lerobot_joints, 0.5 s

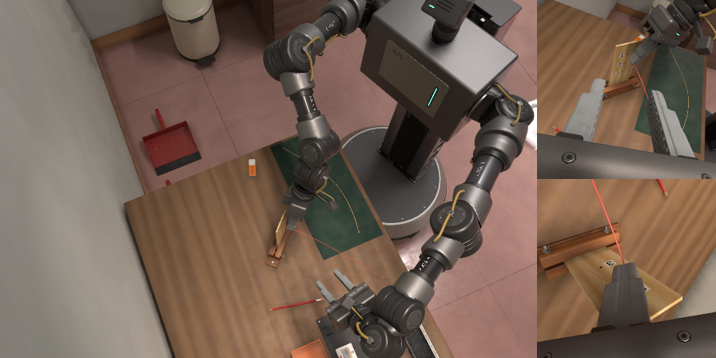R joints 115 -5 -124 87 -47 -5 65, 634 40 184, 51 16 -85, 72 45 52, 0. L joints 104 19 -128 23 -30 101 -125, 697 240 347, -14 -86 -50, -99 16 0, 41. Torso joints 705. Base. Camera 939 351 1600, -23 -30 -93, -74 68 -4
{"right_j1.pos": 115.4, "right_j2.pos": -5.5, "right_j3.pos": -124.1, "right_j4.pos": 87.0, "right_j5.pos": -47.2, "right_j6.pos": -4.5, "right_j7.pos": 65.1, "right_grip.pos": 0, "left_j1.pos": 104.3, "left_j2.pos": 19.5, "left_j3.pos": -128.4, "left_j4.pos": 22.6, "left_j5.pos": -29.9, "left_j6.pos": 101.0, "left_j7.pos": -125.2, "left_grip.pos": 37, "t1.pos": 704.9, "forward.pos": 0.0, "left.pos": 0.0, "turn_left.pos": 0.0}

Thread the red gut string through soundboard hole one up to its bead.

{"right_j1.pos": 115.2, "right_j2.pos": -5.3, "right_j3.pos": -124.6, "right_j4.pos": 86.5, "right_j5.pos": -47.9, "right_j6.pos": -4.8, "right_j7.pos": 65.3, "right_grip.pos": 11, "left_j1.pos": 104.3, "left_j2.pos": 19.5, "left_j3.pos": -128.4, "left_j4.pos": 22.7, "left_j5.pos": -29.9, "left_j6.pos": 100.9, "left_j7.pos": -125.3, "left_grip.pos": 37, "t1.pos": 704.9, "forward.pos": 0.1, "left.pos": 0.0, "turn_left.pos": 0.0}
